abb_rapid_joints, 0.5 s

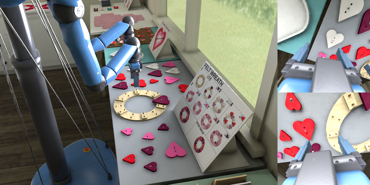R joints -31 6 106 -1 -113 44, 409 -19 67, 0 -1 -100, -23 -97 1, 94. L joints 8 14 101 0 -115 -8, 501 272 95, 0 0 -100, 0 -100 0, 94. Torso joints 648. Base. Camera -75 -1221 795, 33 78 -53, 91 -41 -4
T_ROB_R: MoveAbsJ [-31.3,6.3,105.8,-0.6,-112.5,44.2], vmax, fine, tool0;
T_ROB_R: g_MoveTo 94.0;
T_ROB_L: MoveAbsJ [7.6,13.7,101.3,0.0,-115.0,-7.6], vmax, fine, tool0;
T_ROB_L: g_MoveTo 94.0;
Set_torso [647.6];
Set_base [0.0,0.0,0.0];

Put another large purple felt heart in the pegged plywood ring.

T_ROB_R: MoveAbsJ [-43.8,7.8,99.8,0.1,-107.6,56.4], vmax, fine, tool0;
Set_base [0.1,0.0,0.0];
